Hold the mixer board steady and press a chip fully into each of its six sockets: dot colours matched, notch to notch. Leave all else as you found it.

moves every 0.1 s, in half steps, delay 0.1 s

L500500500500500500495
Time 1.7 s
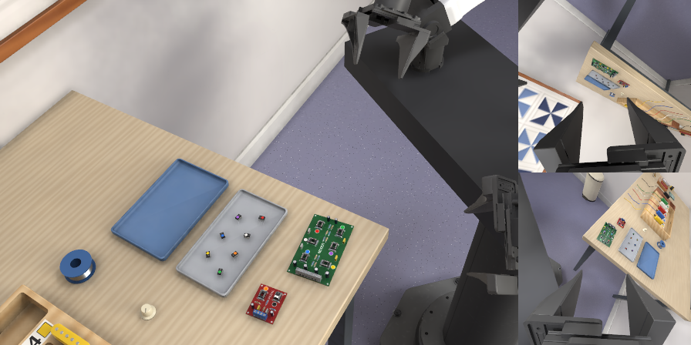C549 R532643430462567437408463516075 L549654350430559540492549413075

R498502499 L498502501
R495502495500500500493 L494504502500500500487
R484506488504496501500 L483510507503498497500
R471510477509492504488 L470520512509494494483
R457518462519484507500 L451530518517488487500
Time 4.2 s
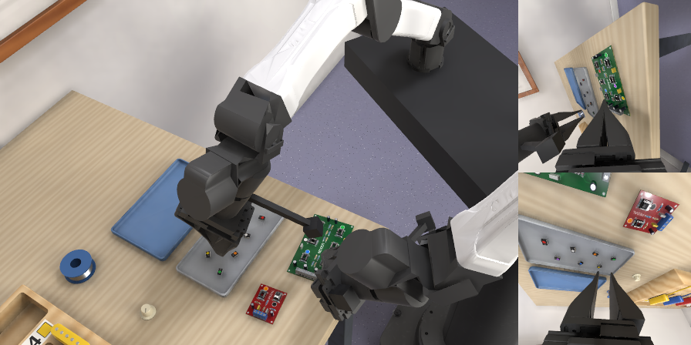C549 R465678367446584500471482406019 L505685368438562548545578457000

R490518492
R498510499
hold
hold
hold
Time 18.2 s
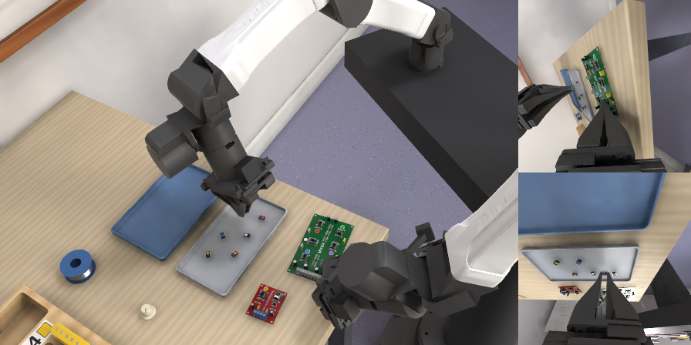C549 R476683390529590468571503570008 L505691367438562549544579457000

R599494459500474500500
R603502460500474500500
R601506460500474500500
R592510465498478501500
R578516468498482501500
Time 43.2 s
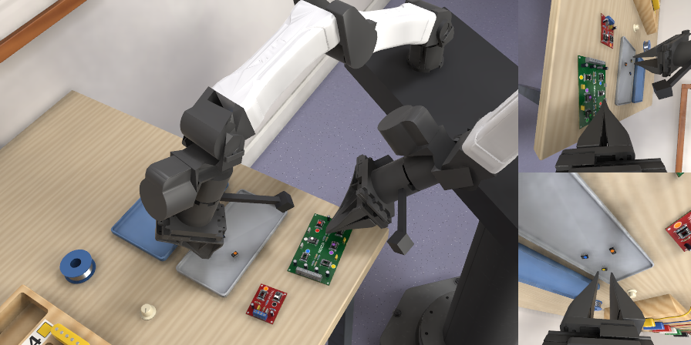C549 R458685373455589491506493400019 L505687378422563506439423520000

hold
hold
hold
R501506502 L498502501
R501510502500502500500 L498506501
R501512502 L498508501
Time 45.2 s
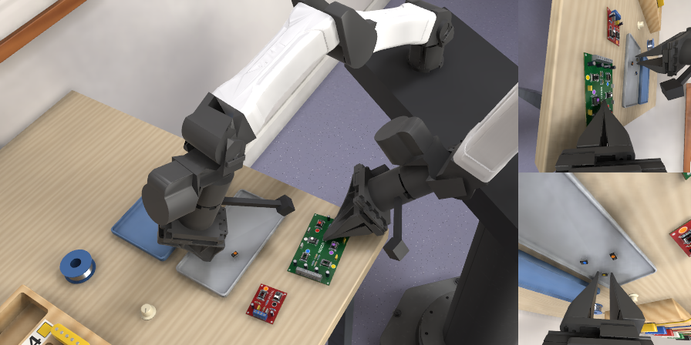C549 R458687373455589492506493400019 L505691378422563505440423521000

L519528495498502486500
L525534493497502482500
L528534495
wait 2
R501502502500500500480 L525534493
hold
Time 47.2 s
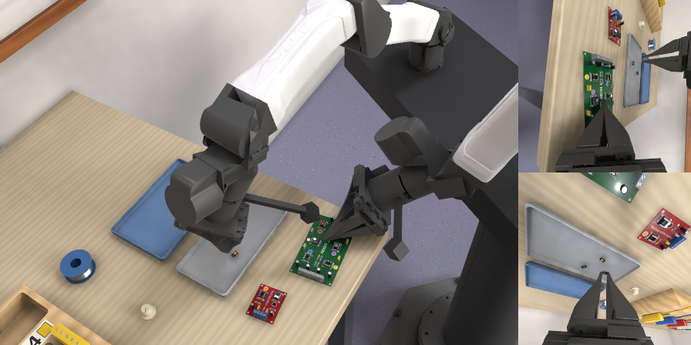C549 R469681370456590501480491402008 L505692378423563505439424521000

R571522487499544498500
R553528490498528501500
R534526495498516501500
R518520497
R508512498
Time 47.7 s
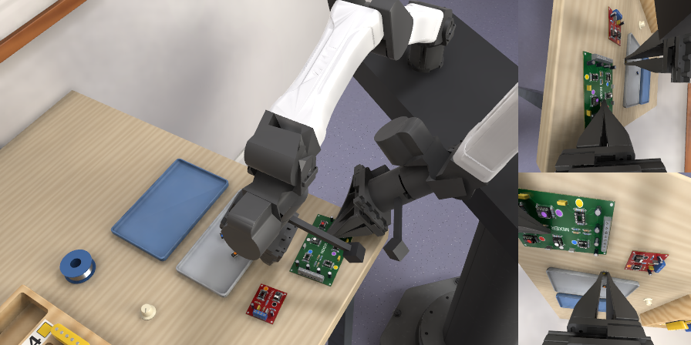C549 R484687367460591513451491413008 L505692378423563505439424521000

R499502498
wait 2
R497500497
hold
R499502498
hold
R500504500
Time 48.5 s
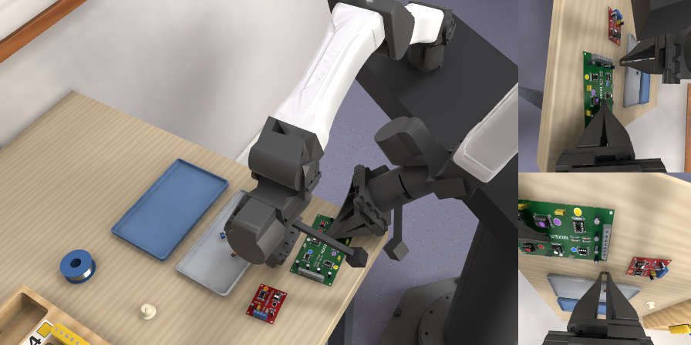C549 R485688367461591513451491413008 L505692378423563505439424521000

hold
hold
hold
R500502500500500500511
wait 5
R499498498
R499494498
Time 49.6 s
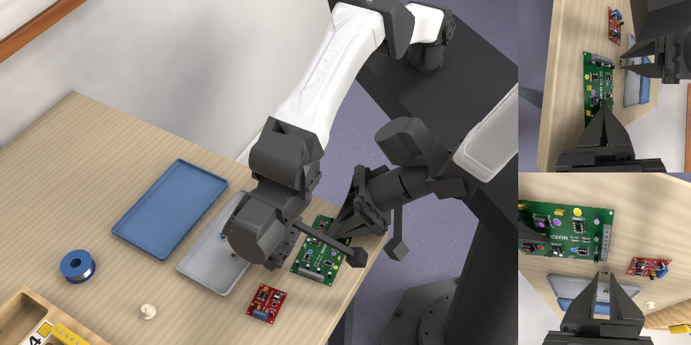C549 R485688367461591513451491413019 L505692378423563505439424521000

R500490500
R501488502
R500486500
R501482498
R498470501500498500500
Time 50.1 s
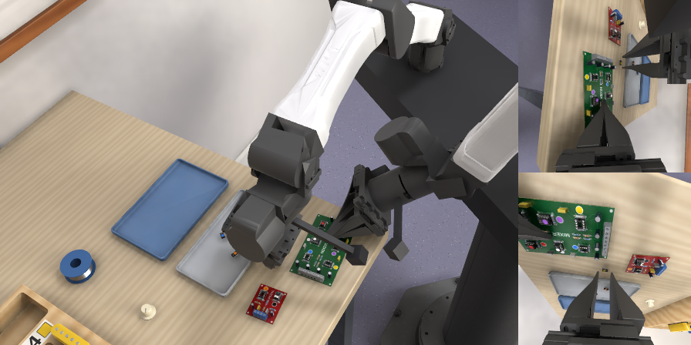C549 R485686367461591513451491413019 L505692378423563505439424521000

R496460501500490500500
R498466499500462500500
R499480498499434498500
R499492496499414498500
R500496494499406498500
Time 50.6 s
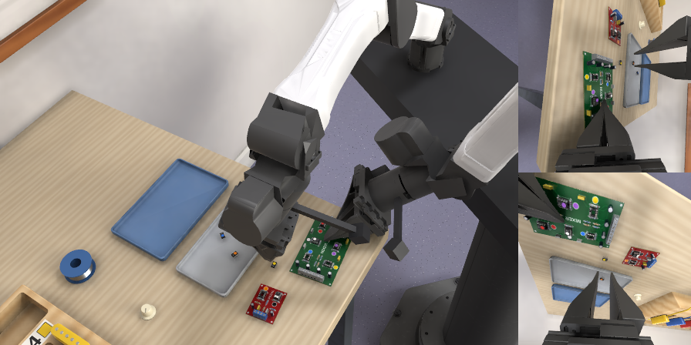C549 R485680367459591502477492403019 L505692378423563505439424521000

R500498494501404498500
R501500496504404499500
R501502496504404499500
R503502497506402498500
R503502497506402500500
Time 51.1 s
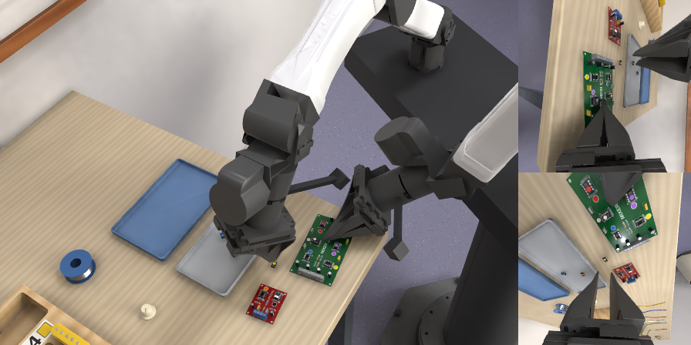C549 R485680366468592478545494411019 L505692378423563505439424521000

R506504498509404502500
R506506500509404502500
R506506500511406501500
R506506500511404503500
R505508505512404505500
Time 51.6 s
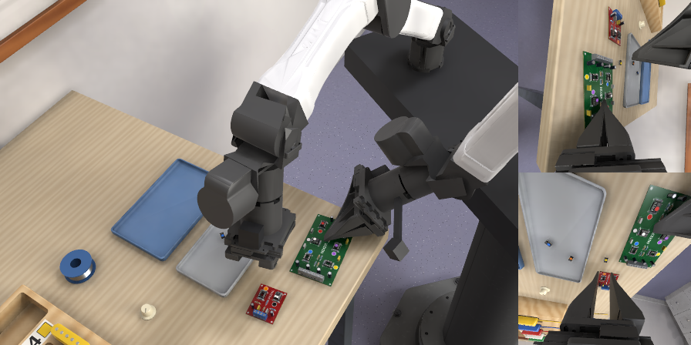C549 R486681365493594467597499476019 L505692378423563505439424521000

R505508505510404506500
R505508505510404506500
R505508505508406506500
R506510507508408508500
R505510505508416508500
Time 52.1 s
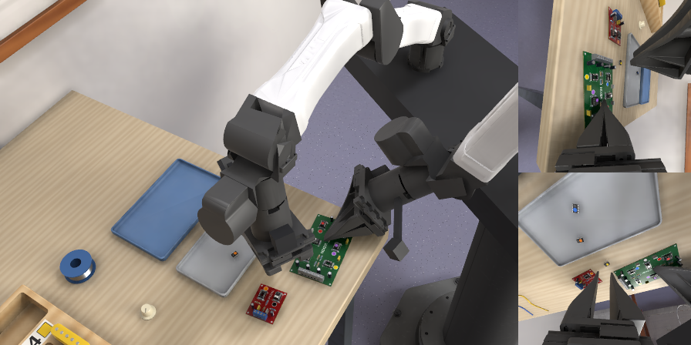C549 R487682366509596475590503544019 L505692378423563505439424521000

R504512505506426509500
R501514504504444507500
R501518504504460505500
R501514502
R500506500501490502500
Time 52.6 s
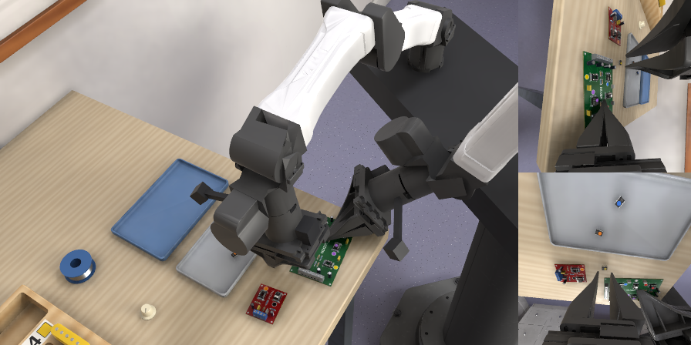C549 R488686367514598486554504584019 L505692378423563505439424521000

hold
R499500498
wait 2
R499504498
R501508498
R501508498
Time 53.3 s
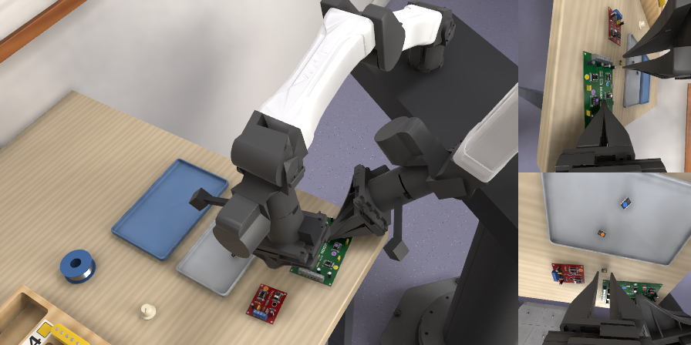C549 R488687367514598487550504586019 L505692378423563505439424521000

R499508498
R498504499498500501500
hold
hold
hold
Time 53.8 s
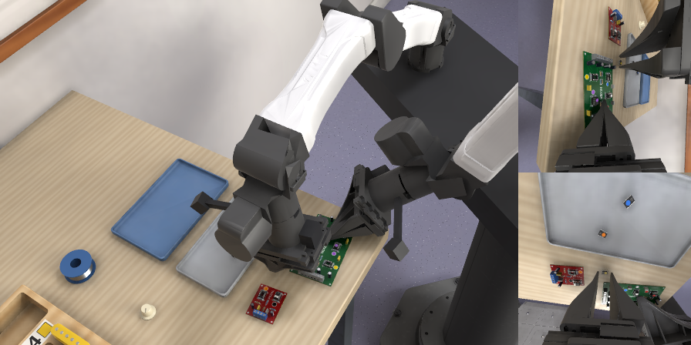C549 R488689367514598486550505586019 L505692378423563505439424521000

R499500498
hold
R499498498500500500480
hold
R500500500
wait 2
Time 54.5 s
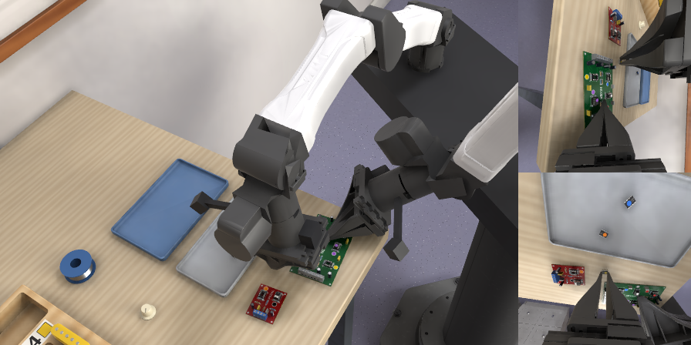C549 R488688367514598486550505586008 L505692378423563505439424521000

hold
R501498502
R501492502
R506478500500506500500
R510464497499518498500
R519462495499544496500
R531470494499568496500
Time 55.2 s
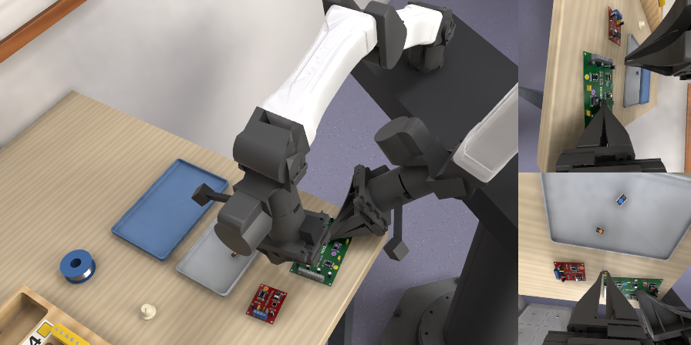C549 R489684367513598485557505582008 L505692378423563505439424521000

R538480494498584494500
R538488494498590494500
R540494493498594492500
R539498491498594494500
R537500492498596494500
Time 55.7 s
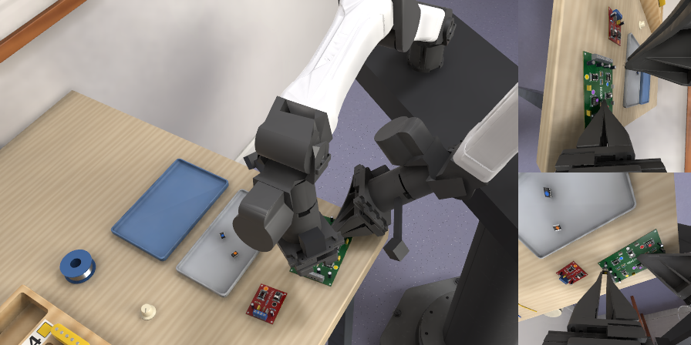C549 R498681366505597478596501527008 L505692378423563505439424521000

R536504494498592494500
R534508495498584494500
R530512496497572497500
R524518498498552499500
R520522499498534499500
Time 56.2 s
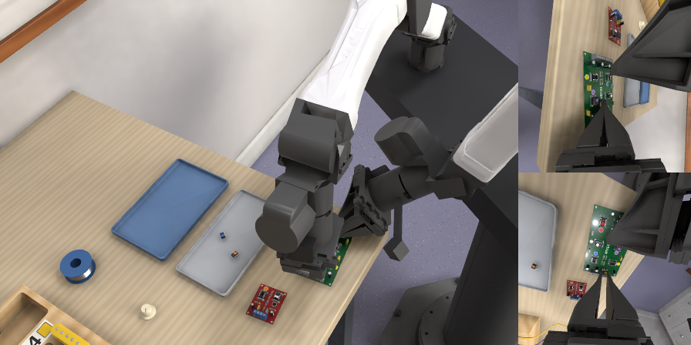C549 R506683365493597477591496458008 L505692378423563505439424521000

R512518499
R506512498500506500500
hold
hold
hold
R501500498496500501500
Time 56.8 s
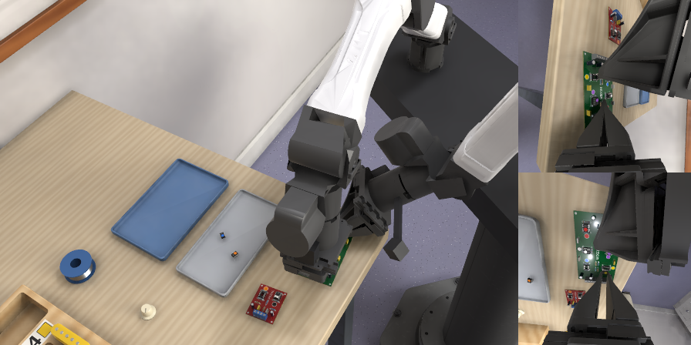C549 R508686364493597478587496452008 L505692378423563505439424521000

R504502499495500504500
R502502501495502504500
R502502499
R501502498498500501500
R499504498
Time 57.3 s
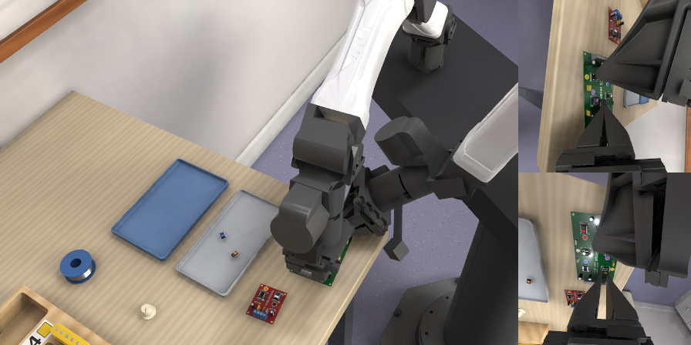C549 R508686365491597475587496451008 L505692378423563505439424521000

R499504498
R500506500500500500500
R500506500
hold
hold
R501502498
R501496498
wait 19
R502500499498500501500
R502502499
R500504500500500500500
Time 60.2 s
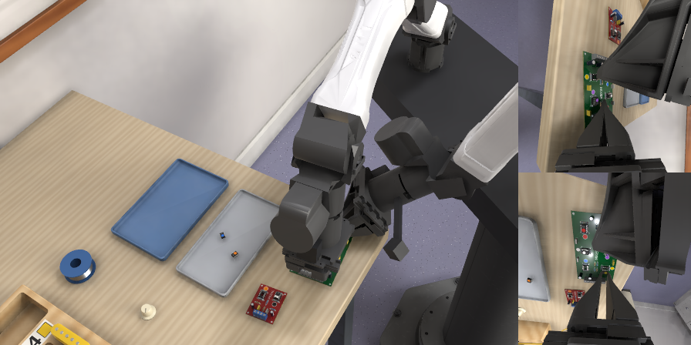C549 R509686364491596475587496451008 L505692378423563505439424521000

R500504500
R502504501
hold
R501504502
R501502502502500499500
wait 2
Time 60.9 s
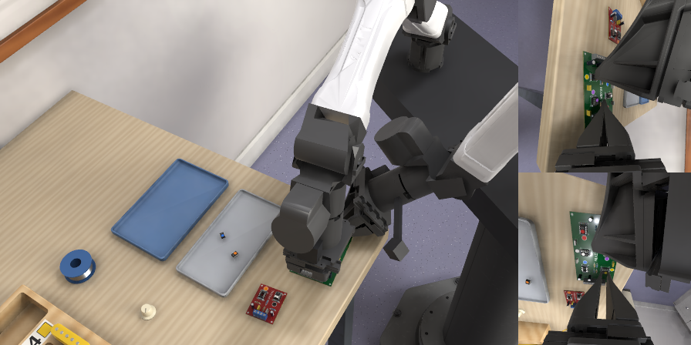C549 R509687365491596475587496451008 L505692378423563505439424521000

R506514513509500495500
R509526525517500493500
R514532536521498492500
R518538543523498492500
hold
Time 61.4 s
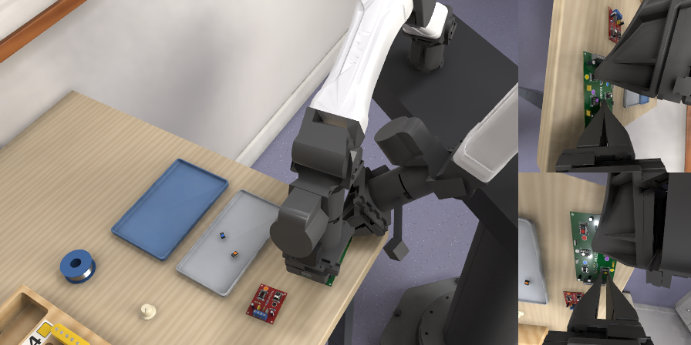C549 R509688365492597478587496451008 L505692378423563505439424521000

R514528536517500493500
R511518524511500495500
R508510512507500496500
R505504509503500497500
R504500505501500498500
R505500505
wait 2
R505504505501500498510
R505504505501500498506
hold
